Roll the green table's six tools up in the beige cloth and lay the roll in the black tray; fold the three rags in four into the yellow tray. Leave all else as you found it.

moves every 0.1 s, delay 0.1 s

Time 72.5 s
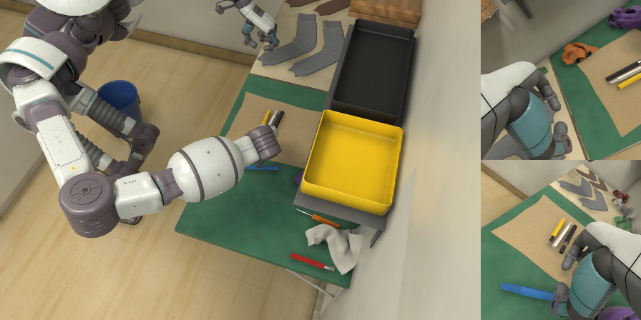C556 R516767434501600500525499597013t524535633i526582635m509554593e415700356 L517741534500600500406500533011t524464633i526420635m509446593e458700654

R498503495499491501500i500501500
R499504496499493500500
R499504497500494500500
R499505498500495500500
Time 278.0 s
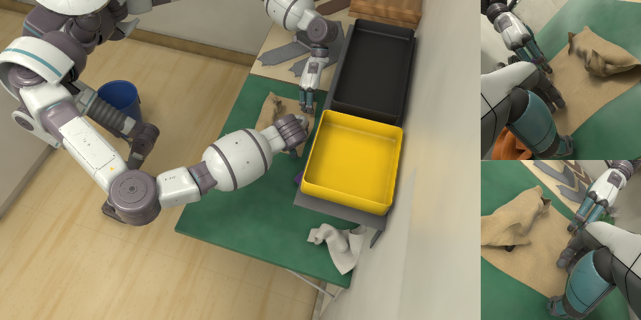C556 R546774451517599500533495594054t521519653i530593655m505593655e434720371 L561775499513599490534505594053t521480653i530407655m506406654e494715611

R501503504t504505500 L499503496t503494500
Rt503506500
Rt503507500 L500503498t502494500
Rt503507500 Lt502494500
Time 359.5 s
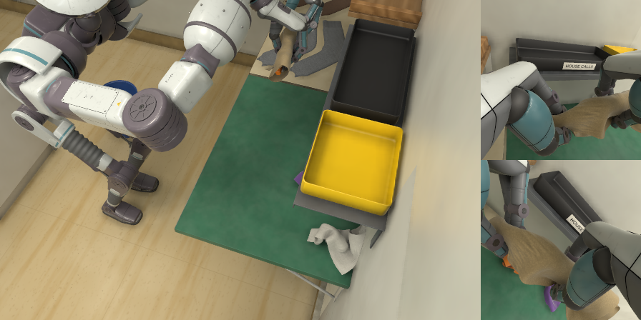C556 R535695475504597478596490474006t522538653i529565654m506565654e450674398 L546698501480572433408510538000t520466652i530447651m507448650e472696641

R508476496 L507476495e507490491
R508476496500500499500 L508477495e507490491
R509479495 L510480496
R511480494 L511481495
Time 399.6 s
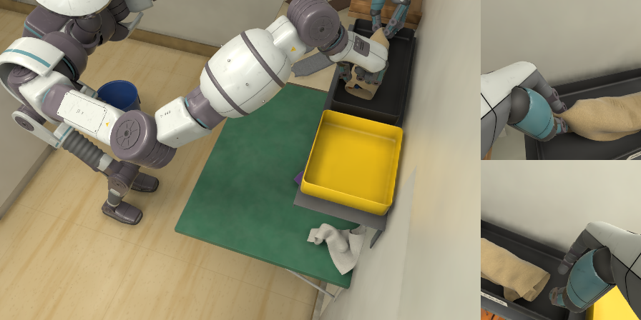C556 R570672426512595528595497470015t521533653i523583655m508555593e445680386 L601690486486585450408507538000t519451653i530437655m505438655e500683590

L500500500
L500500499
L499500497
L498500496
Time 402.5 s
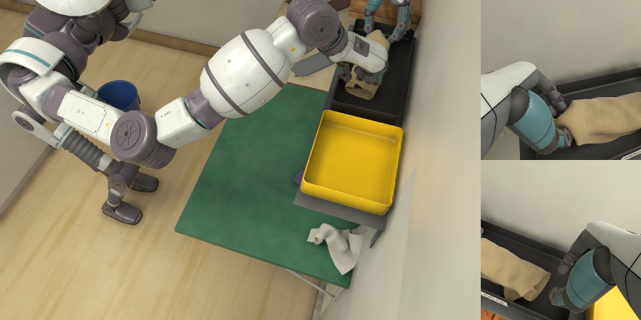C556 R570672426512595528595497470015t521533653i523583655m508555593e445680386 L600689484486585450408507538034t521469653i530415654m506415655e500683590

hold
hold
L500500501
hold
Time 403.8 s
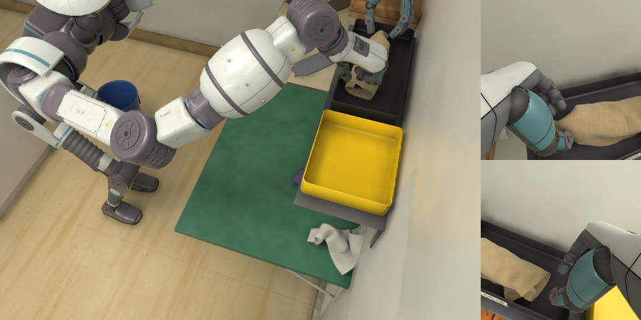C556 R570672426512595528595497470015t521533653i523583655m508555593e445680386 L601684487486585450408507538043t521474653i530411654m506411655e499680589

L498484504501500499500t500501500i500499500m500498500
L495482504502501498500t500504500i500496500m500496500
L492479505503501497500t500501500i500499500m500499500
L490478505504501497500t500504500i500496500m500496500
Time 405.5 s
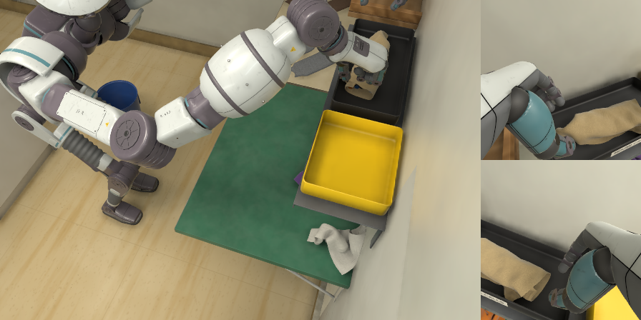C556 R570672426512595528595497470033t521523655i523597657m508555608e445680386 L595666491491590458409510541060t521482653i530402654m506401655e496669590

Rt501467498i505529498m498572547
Rt500477497i505519497m499564524
Ri504509498m501532504
Ri502504499m500512499
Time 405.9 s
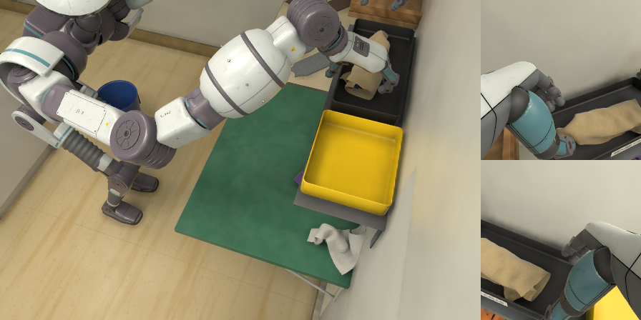C556 R570672426512595528595497470119t521488652i529628654m506626655e445680386 L595666491491590458409510541060t521482653i530402654m506401655e496669590

hold
R498500501t500501500i500499500m500502500 L497500501
R493499502499500499500 L493501502501500499500
R486499505499499499500t500503501i500497501m500497500 L486500505501500498500
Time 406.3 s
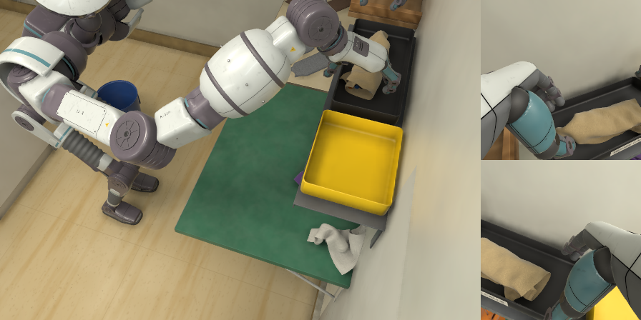C556 R569672426512595528595497470119t521488652i530628654m506629654e444681385 L594666492491591459409510541060t521482653i530402654m506401655e495670592

R478498508498498499500 L478500507501500498500
R471498511498498499500t500504501i500497500m500497500 L471500510502500497500
R465497514497497498500t500504501i500498500m501500500 L466501512503500497500e486499533
R462498515497496498500t500509502i500495501m500498500 L463501513503500496500e484499535
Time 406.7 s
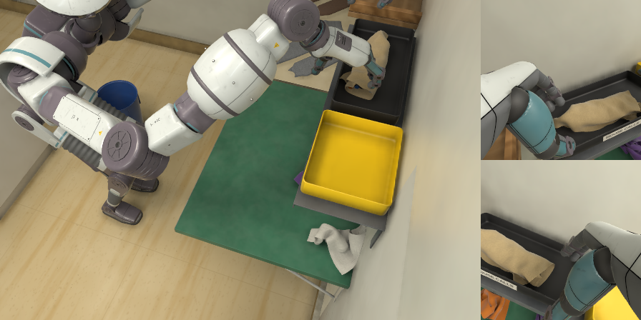C556 R558672431514596525596493473113t521492653i530624655m506626654e439683378 L583666495496592461410513541060t521482653i530402654m506401655e491670604

R460498515496496498500t500502500i500499500m500497500 L461502513503500496500e484501534
R461498515496496499500t500503500i500496500m500495500 L461502513503501496500e484503532
R463498516497496499500t500498499i500500499m500499500 L463503512503501496500e484502529
R467499514497495499500t500506501i500496501m500497500 L468503511503500496500
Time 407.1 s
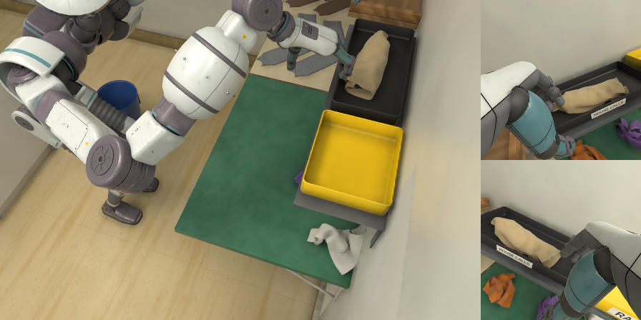C556 R542671437516597520597488478106t522495654i530621655m506623654e431684371 L567667501502594465411518542060t521482653i530402654m506401655e484671618

R472499512497495498500t500499500i500499500 L472503509502500496500
R478502510497495498500t500503500i500496500m500495500e490501491 L477506507502500496500
R483506508498496499500m500495500e490502491 L482510506502500496500
R486513508498495499500i500497499m500495500 L485516505502500496500
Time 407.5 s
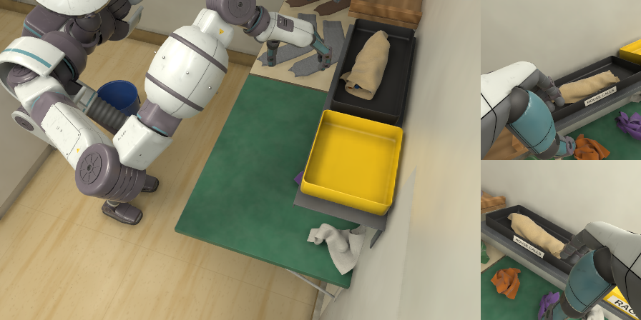C556 R532672441518597517598484485099t522498654i530617655m506619654e427685367 L557669504509594468412523542060t521482653i530402654m506401655e480673626

R487520508498495498500t500502499i500497500m500496500 L485522503502499495500
R488527508498494498500t500503499i500495500m500495500 L486527503502499495500e490509517
R489532508499494498500 L486532502502499495500e490511517
R490536507499494497500t500505500i500496500m500496500 L487534502501499494500e491514516
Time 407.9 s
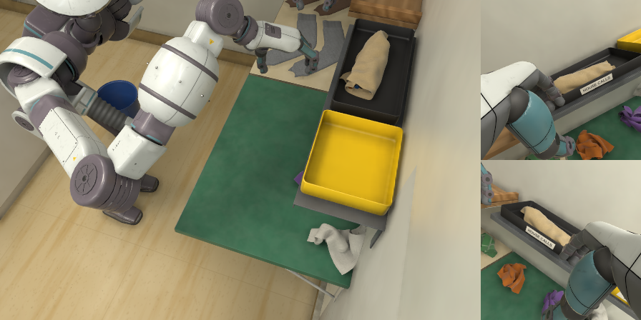C556 R527682445520597516598480494091t522501653i530613655m506613654e423692362 L551680506517594470413529541060t521482653i530402654m506401655e476677632

R492538507498494497500t500507501i500497500 L489537501501499494500e492516515
R495537506498494498500t500513501i500492501m500496500 L492536501501499494500e493513512
R497535506498495498500t500503500i500498500m500498500 L494535500501499495500
R498533505499495498500i500499500 L496534499501499495500
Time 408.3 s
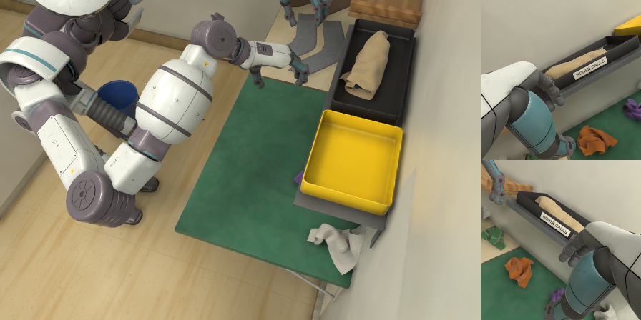C556 R525697447523596515597476502076t522511654i530606655m506609654e419701359 L548695506526592472416536540060t521482653i530402654m506401655e473683638

R500532504499495497500t500504500i500496500m500497500 L498533499500499495500
R502532503498495497500t500499500i500500499m500499500 L500535498500499494500t500501500
R503534503498495497500t500502500i500499500e492518495 L501537498500500494500
R503536503498495497500t500507500i500496500m500497500e492518495 L502539498500499494500e500514505
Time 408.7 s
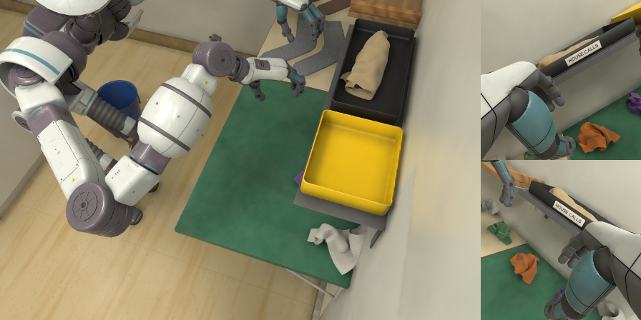C556 R525711449526596514596472510076t522510654i530606654m506608654e416710357 L548709506534590473419543539060t521482653i530402654m506401655e472690640

R503537503498495497500t500501500i500499500e492520496 L502540497500499494500e500514503
R503537504498495497500t500504500i500496500e494521498 L502540496500499494500t500501500i500499500m500499499e501516501
R503536504498496497500t500498500i500501500m500498500e493521498 L503541496499500494500e502519501
R503537503498496497500m499500500e493521498 L503542497499500494500m500499500e502520500
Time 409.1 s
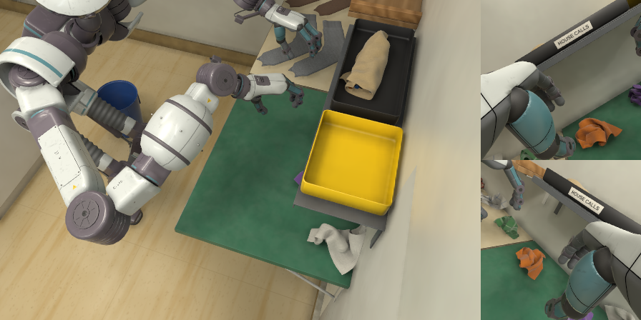C556 R527726450529595513593469517069t522514654i529603655m506605654e413718356 L549726504542587473422550538061t521483653i530401654m506401654e473697641

R504536503498496497500t500502500i500498500m500499500e493520498 L503540497500499494500e503519499
R504535503499496497500t500500499i500499500m500499500e493519499 L503538497500499495500t501501500e504519497
R504532502499496497500t500502500 L503536496499499495500e504519496
R503530502498496497500t500508500i500495500m500496500 L503534497499500495500e503517497
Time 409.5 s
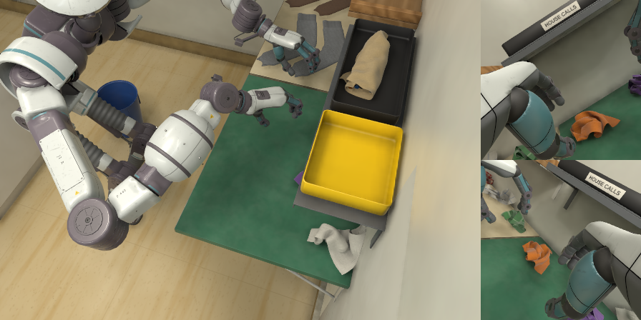C556 R528740451533594512591465523068t522514653i529602655m506604655e411726355 L551741503549583472426556537063t521483653i530401654m506400655e474705640

R503527502498496497500t500501500i500498500m500497500 L503531498500500496500
R503523502499497498500t500502500m500499500 L503526498500500497500t500501500i500499500m500499500
R502519501499498498500t499498500i501500500m500498500 L503521498500499497500
R501514501m499500500 L502516499500499497500
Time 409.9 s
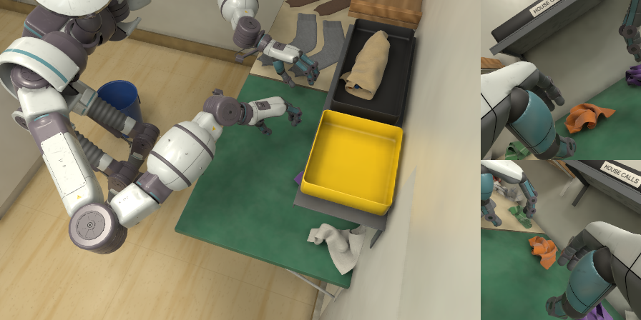C556 R530750452535593512588463528063t522517653i530600655m506601655e409732356 L552753502553580472429560537064t522484653i530400654m505400655e475711639

R501510501500499499500t500503500i500497500m500498500 L502511499
R501505501t500501500i500499500 L501506500
Rt500503500i500498500 L500503500
Rt500499500i500500499m500498500
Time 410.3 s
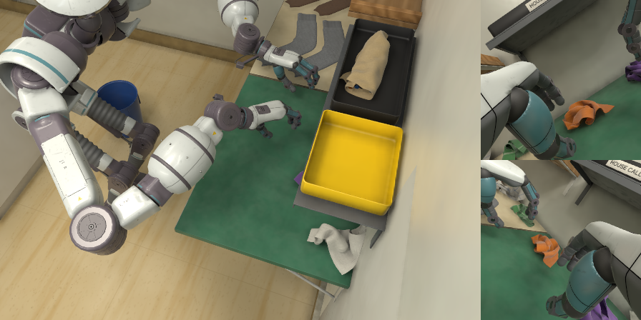C556 R530753452536593512588462529060t521519653i530598655m506600655e409734356 L553756502555579473430561537064t522484653i530400654m505399655e475713638

Ri499500500
Ri500501500m500499500
L501501499499501499500t500499500m500501500
L503502499
L507504498499502499500i499501500
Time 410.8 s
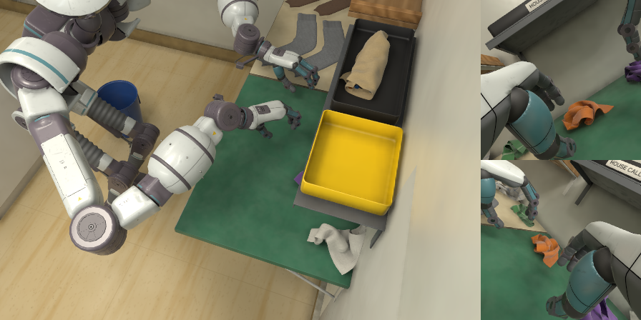C556 R530753452536593512588462529060t521518653i530598655m506598655e409734356 L553756502555579472431562537063t522484653i530400654m505400655e475714638

L511505495499503498500t500495500i499503500m500501500
L515508494499505498500t500499500i500501500m500502500e503503496
L517510493498506497500t500497500i500502500e504504494
L519510492497506496500t500492499i500506499m500504499
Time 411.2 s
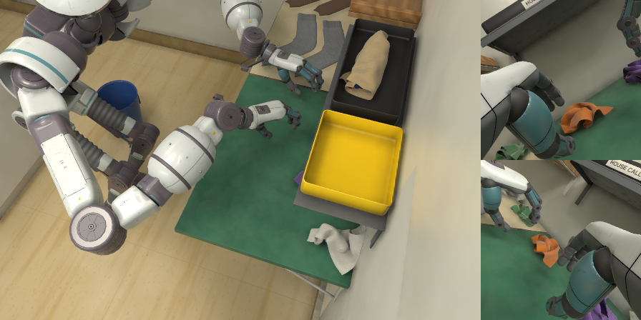C556 R530753452536593512588462529060t521518653i530599655m506598655e409733356 L559759499555576467435565540059t522481653i530402654m506402655e477715637

L520511492497506496500t500498500i500502500m500503500
L521510491497506496500t500495500i500503500
L520511491498506497500t500502501i500500501
L518510491498506497500t500501500
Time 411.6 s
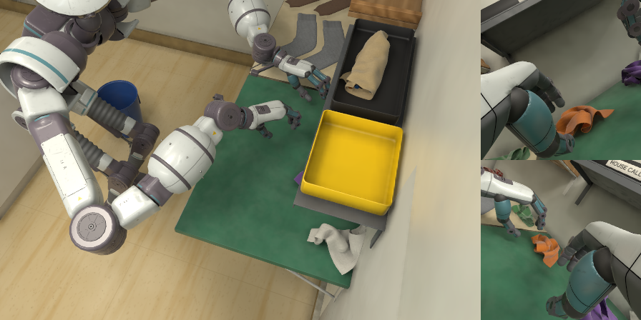C556 R530753452536593512588462529060t521518653i530599655m506598655e409734356 L567763495556572459442569543051t522477653i530406654m506405655e479720633

L517508492498505497500t500496500i500503500m500503500
L514506492498504497500t500499500i500501500m500502500e505511491
L512505492498504498500t500498500i500502500m500501500e504509493
L511504491498503498500t500502500i500499500e504510492
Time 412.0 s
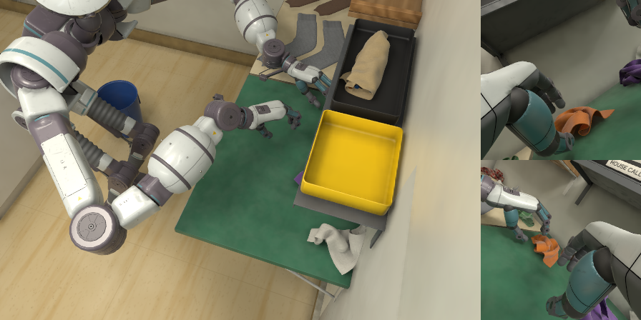C556 R530753452536593512588462529060t521518653i530599655m506598655e409734356 L574766491555569453448572545048t522476653i530407655m506406655e481725630

L510505491498503498500
L508504491
L506502494499502499500
L503500496
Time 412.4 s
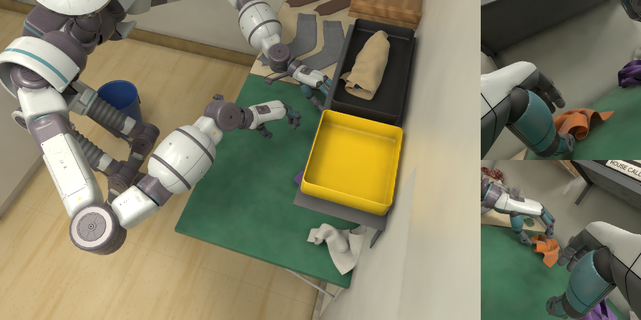C556 R530753452536593512588462529060t521518653i530599655m506598655e409733356 L577768487555567451450574545050t522477653i530406655m506406655e482729627

L501500498
hold
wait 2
L501500500
L502500499
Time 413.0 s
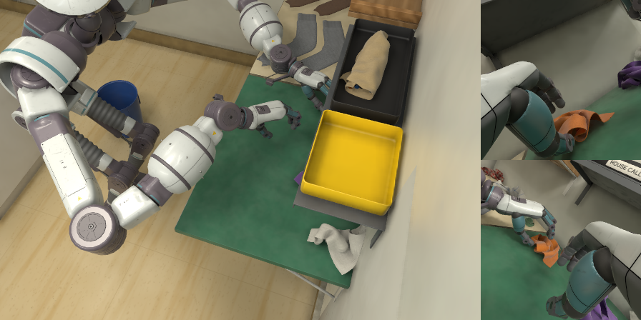C556 R530753452536593512588462529060t521518653i530599655m506598655e409733356 L577768487555567450451574545051t522477653i530406655m506406655e482729626

L503500498
L504500497
L505500497
L505500496499500499500
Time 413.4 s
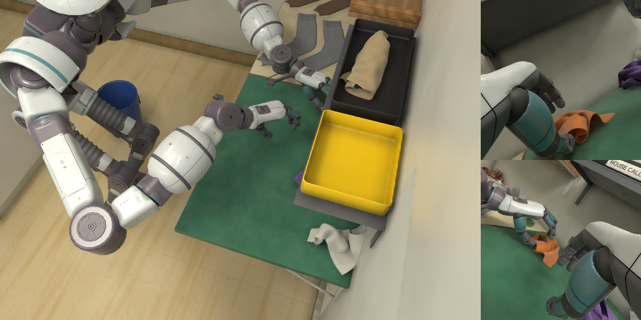C556 R530753452536593512588462529060t521518653i530599655m506598655e409733356 L578768486555567450451574545051t522477653i530406655m506406655e483730625

L505500496
L504501496m500501500
L505499497
L505500497
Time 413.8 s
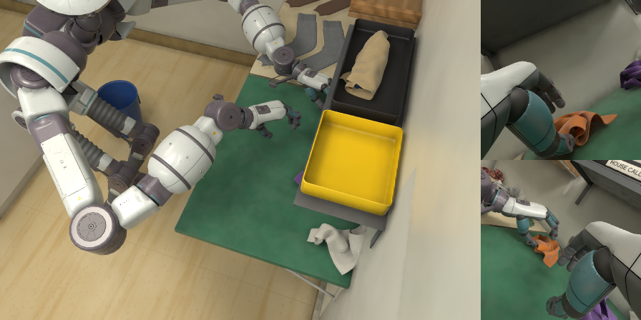C556 R530753452536593512588462529060t521518653i530599655m506598655e409733356 L580768484555566450451575545050t522477653i530406655m506407655e484732623

L505500497
L505500497499500499500
L505500497
L505501497e503501496
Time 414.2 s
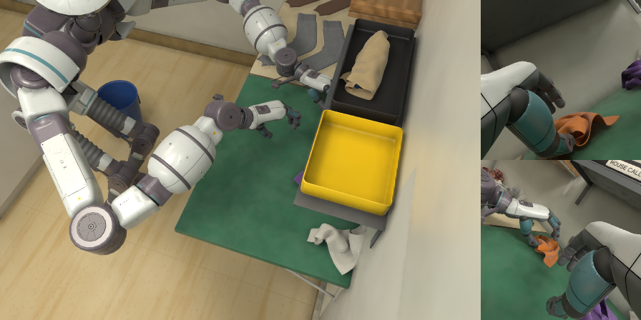C556 R530753452536593512588462529060t521518653i530599655m506598655e409733356 L582768483556565449452576544050t522477653i530406655m506407654e485733621

L505499496499500499500e503499496
L504499497e502503496
L503498498499500499500
L503498500499500499500
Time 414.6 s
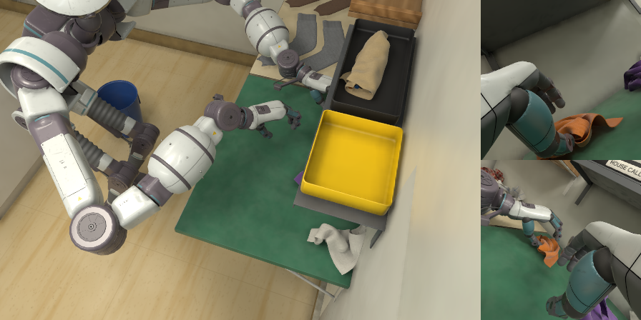C556 R530753452536593512588462529060t521518653i530599655m506598655e409734356 L584768482557564449453576544050t522477653i530406655m506407654e486734620

L503495501499500498500
L502495501
L502494501499499499500
L502494501
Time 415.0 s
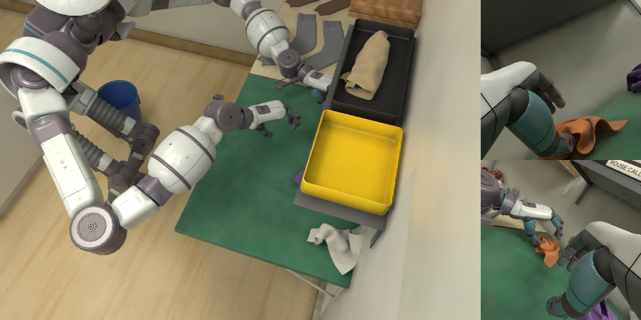C556 R530753452536593512588462529060t521518653i530599655m506598655e409734356 L585766482558563448454578543050t522477653i530406655m506407654e485735620

L503495502499500499500
L504496503
L504497503
L503497503
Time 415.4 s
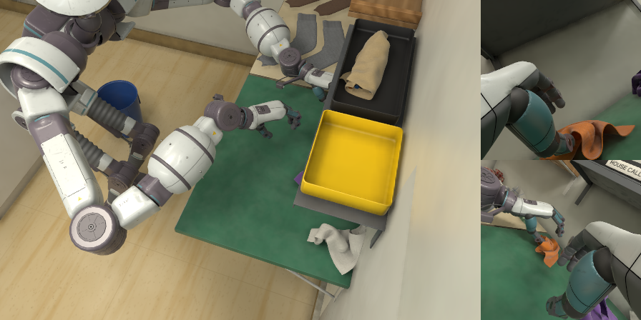C556 R530753452536593512588462529060t521518653i530599655m506598655e409734356 L587764483559562447455579542050t522477653i530406655m506407654e485735620

L503497504
L503498504
L503498503
L502499502
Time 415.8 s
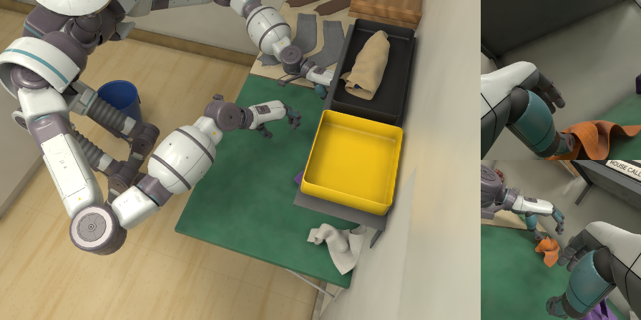C556 R530753452536593512588462529060t521518653i530599655m506598655e409734356 L588763484558562447455579542050t522477653i530406655m506407654e485735620

hold
hold
hold
L501501500501500501500i500501500
L501502500501500502500
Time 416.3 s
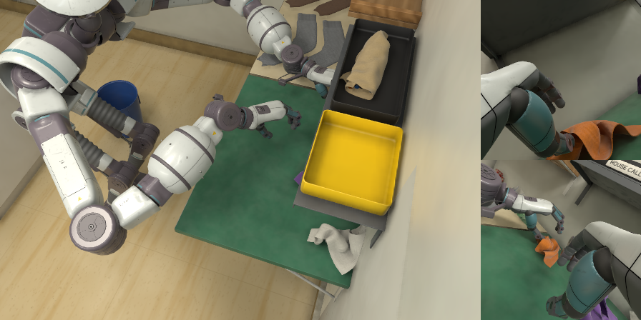C556 R530753452536593512588462529060t521518653i530599655m506598655e409734356 L588763485558562447455579542050t522477653i530406655m506407654e485734621

L501501499502500503500t500499500
L501504499503500503500t499500500
L501503498504500503500t500499500
L501504499504500504500t500499500i500502500m500502500
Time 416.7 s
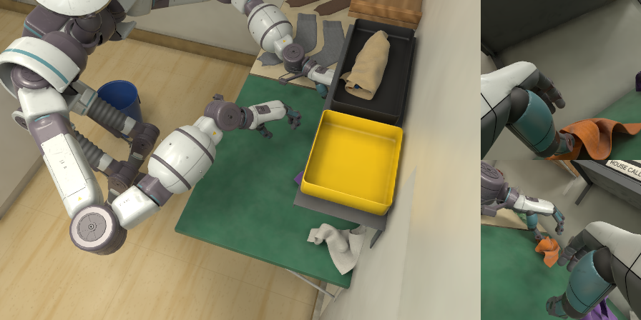C556 R530753452536593512588462529060t521518653i530599655m506598655e409734356 L589764485556566449452575544049t521477653i530407655m506407654e487729620

L501502500t500495500i500505500m500505500
L501503501502500502500i500505500m500505500
L500504501502500502500t500496500i500505500m500505500
L500501500t500496500i500505500m500505500
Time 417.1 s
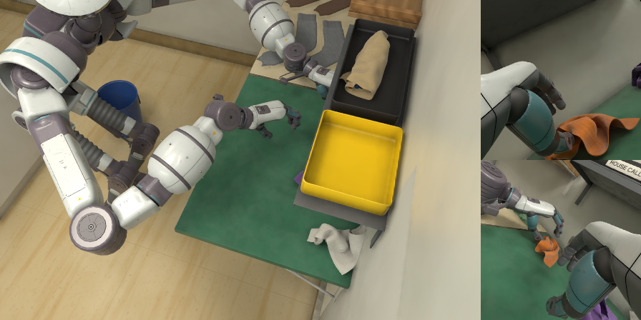C556 R530753452536593512588462529060t521518653i530599655m506598655e409734356 L589765485554569452449572547041t522473653i530412655m506412654e488725619

L499503500501500502500i500505500m500505500
L500502501t500496500i500505500m500505500
L500502501501500501500t500496500i500505500m500505500
L499504501502500501500t500496500i500505500m500505500
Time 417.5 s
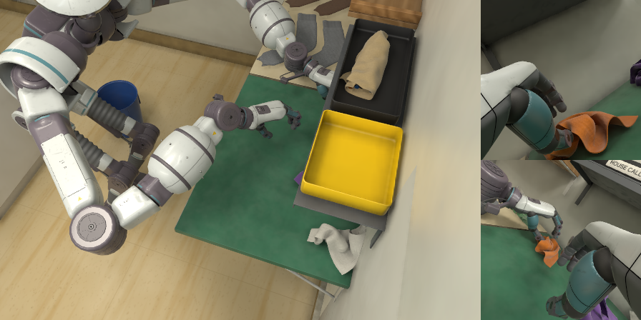C556 R530753452536593512588462529060t521518653i530599655m506598655e409734356 L589766485552571453447570548031t522469653i530418655m506418655e488723619

L499503501t500496500i500505500m500505500
L499503501501500501500t500496500i500505500m500505500
L499503501t500496500i500506500m500505500
L500501501501500501500t499495500i500506500m500505500
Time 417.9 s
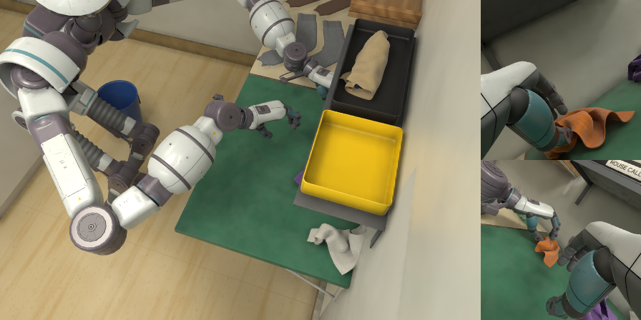C556 R530753452536593512588462529060t521518653i530599655m506598655e409734356 L588768485551573454447569549021t522465653i530424655m506424655e489722619

L499503501t499495500i500506500m500505500e501492500
L499502501501500501500t499495500i500506500m500505500e501493500
L499502501t500495500i500506500m500505500e501496499
L499501501500500501500t500495500i500506500m500505500
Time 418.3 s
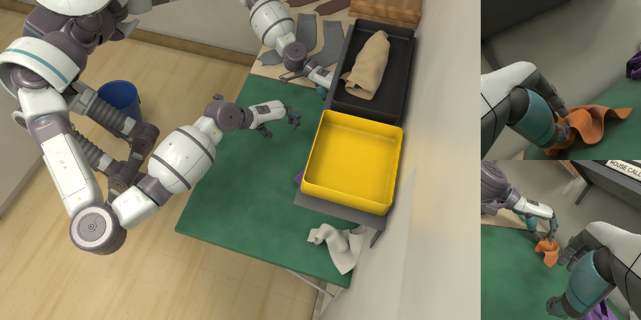C556 R530753452536593512588462529060t521518653i530599655m506598655e409734356 L588769486550574455446568550008t521459653i530431655m506430655e489720619

L499501501500500501500t500495500i500507500m500505500
Lt500494500i500507499m500506500
L500501500t500494500m500506500
Lt500493500
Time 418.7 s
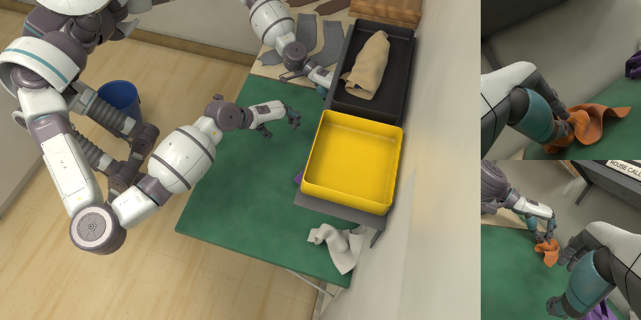C556 R530753452536593512588462529060t521518653i530599655m506598655e409734356 L588769486550574455445567550000t521455654i530436655m506436655e489719619

Lt501496499i500504499m500501500
Lt502486496i499511496m500504498
Lt503477491i499518493m501507496
Lt504469488i499521491m501509495
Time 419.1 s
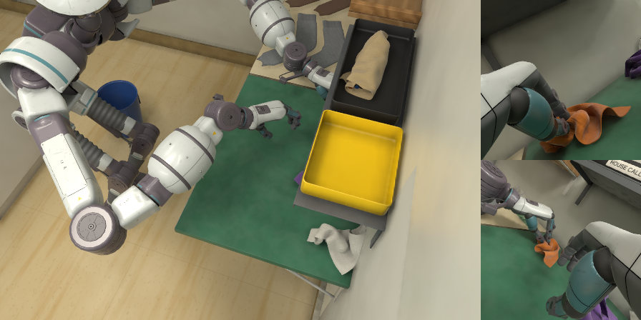C556 R530753452536593512588462529060t521518653i530599655m506598655e409734356 L588769486550574455445567550000t521454654i530436655m506440654e489719619

hold
hold
hold
hold
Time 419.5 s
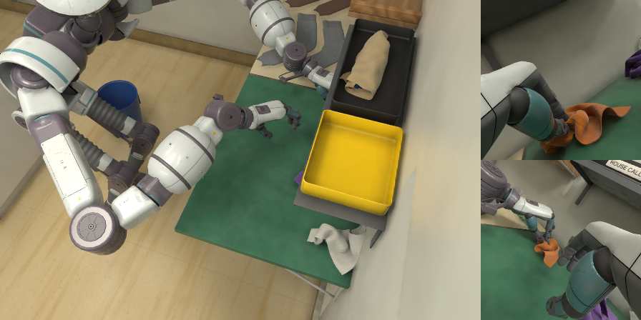C556 R530753452536593512588462529060t521518653i530599655m506598655e409733356 L588769486550574455445567550000t519454654i526437655m506442653e489719619

L499498501
L498495501501499500500
L497491502501499501500
L496488502501499501500
L495486504501498501500
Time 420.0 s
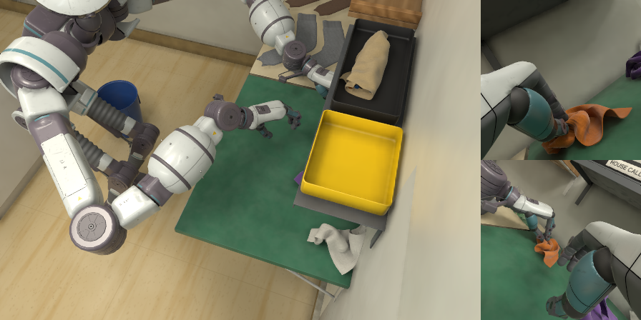C556 R530753452536593512588462529060t521518653i530599655m506598655e409733356 L587767487550575456444566550000t519454654i526437655m506442653e489715620

L494486504501497501500
L493486504501497502500
L493486504501498502500
L492486505501498502500
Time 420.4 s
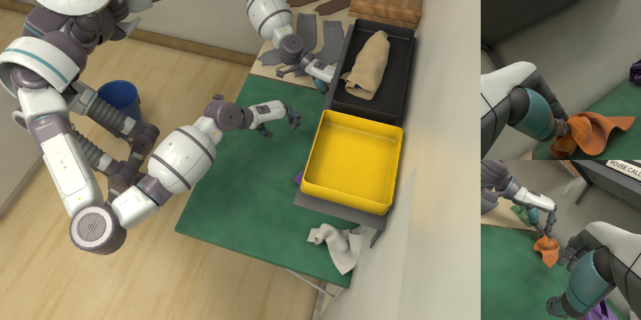C556 R530753452536593512588462529060t521518653i530599655m506598655e409734356 L584761488550576459441565549000t519454654i526437655m506442653e488709622

L491487505502498501500
L489487505502498502500e497480504
L488486505502497502500e496478505
L486486507502497503500e494478507
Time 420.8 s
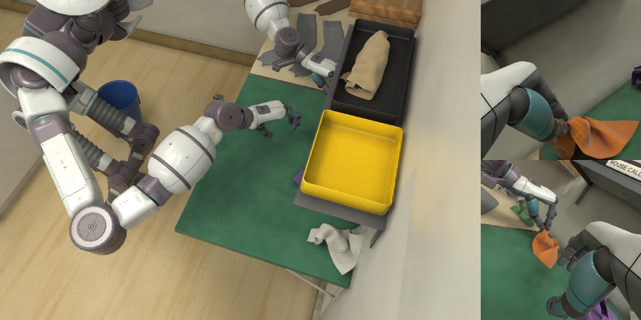C556 R530753452536593512588462529060t521518653i530599655m506598655e409734356 L580756491549578462438562548000t519454654i526437655m506442653e486701624

L484487508502497503500e493480508
L484486508502497503500e493483508
L483487507502497503500e493484508
L484486507502497503500
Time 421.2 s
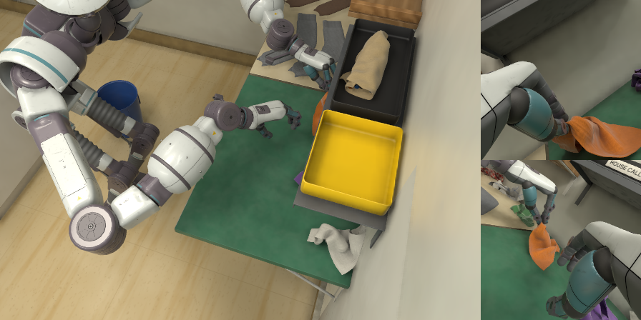C556 R530753452536593512588462529060t521518653i530599655m506598655e409734356 L574750494548581466434559547000t519454654i526437655m506442653e483695628

L485486507502497503500
L486489507502497503500
L486490506502497502500
L488491505502498502500
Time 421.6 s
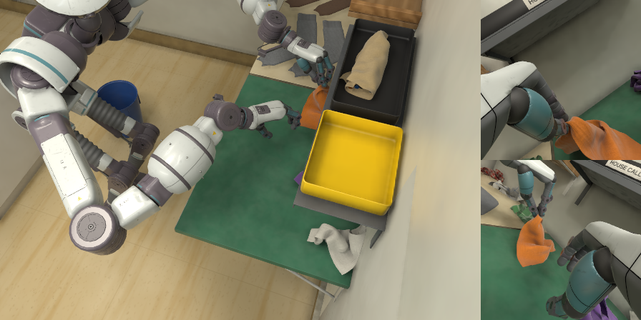C556 R530753452536593512588462529060t521518653i530599655m506598655e409734356 L568745497546583470430555545000t519454654i526437655m506442653e480690631

L490493504
L494495503501499501500
L496498502
L499498501501499501500
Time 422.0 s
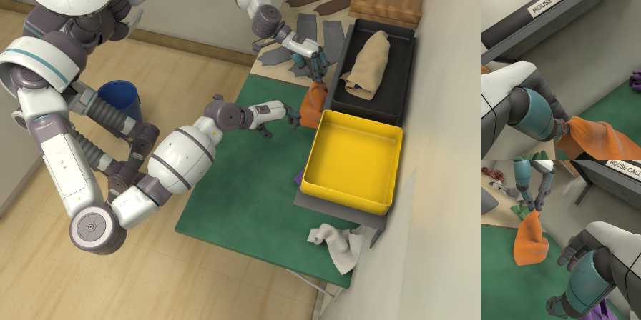C556 R530753452536593512588462529060t521518653i530599655m506598655e409734356 L564742499546585472428553545000t519454654i526437655m506442653e479688632

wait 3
L500500500
hold
hold
R498500498 L498499499
